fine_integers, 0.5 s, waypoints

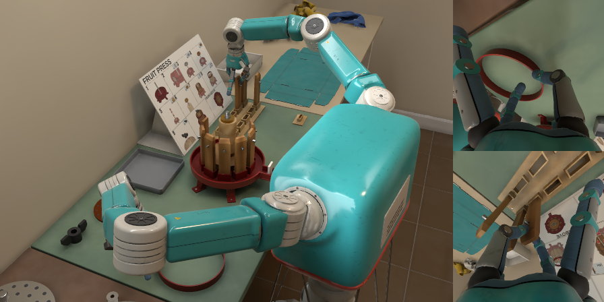R 608 -405 927, 4 -21 -98, 98 19 0, 5, tips 0 -8 122, 93 0 111, 0 11 123, -93 0 111. L 369 352 833, -29 -18 -94, 79 52 -34, 20, tips 0 17 123, 96 0 108, 0 -16 123, -93 0 111. Base. Camera -257 950 1760, 45 -67 -59, -83 -56 0
60788,-40508,92727,18933,22868,-2019,531,0,-773,12223,9317,0,11132,0,1098,12252,-9348,0,11105,36874,35178,83280,-13956,-25867,4487,1980,0,1686,12305,9625,0,10829,0,-1633,12299,-9304,0,11135,0,0,0

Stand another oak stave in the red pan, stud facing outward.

59663,-38855,96727,18971,22940,-2036,0,0,2285,9468,8613,0,11671,0,-2941,7864,-8524,0,11764,36777,35266,83261,-13961,-25871,4499,1962,0,1651,12270,9707,0,10825,0,-1635,12287,-9666,0,10786,-6,4,-8
